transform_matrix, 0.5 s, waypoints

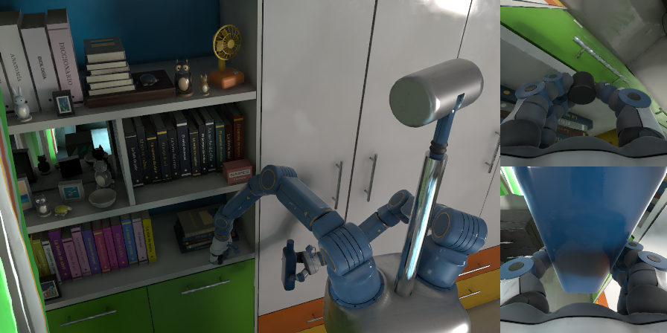R 410 192 21, 3 97 -26, 100 -3 0, 67, tips 0 -46 116, 16 43 117, -15 43 117. L 508 460 48, 11 12 -99, -75 66 -1, 23, tips 0 24 115, 16 -22 117, -16 -21 116. Camera -835 635 1315, 83 -19 -53, -22 -98 0
right matrix: 0.006 0.999 0.033 0.410 0.258 -0.034 0.965 0.192 0.966 0.003 -0.258 0.021; gripper: 0.067; thumb: 0.000 -0.046 0.116; index: 0.016 0.043 0.117; middle: -0.015 0.043 0.117
left matrix: -0.650 -0.751 0.112 0.508 -0.742 0.660 0.118 0.460 -0.162 -0.006 -0.987 0.048; gripper: 0.023; thumb: 0.000 0.024 0.115; index: 0.016 -0.022 0.117; middle: -0.016 -0.021 0.116

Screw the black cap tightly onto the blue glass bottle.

right matrix: 0.005 0.999 0.034 0.411 0.258 -0.034 0.965 0.192 0.966 0.004 -0.258 0.022; gripper: 0.052; thumb: 0.000 -0.020 0.109; index: 0.017 0.022 0.112; middle: -0.014 0.022 0.112
left matrix: -0.048 -0.999 0.003 0.455 -0.986 0.048 0.159 0.383 -0.159 0.005 -0.987 0.118; gripper: 0.008; thumb: 0.000 0.017 0.112; index: 0.015 -0.015 0.114; middle: -0.015 -0.015 0.114
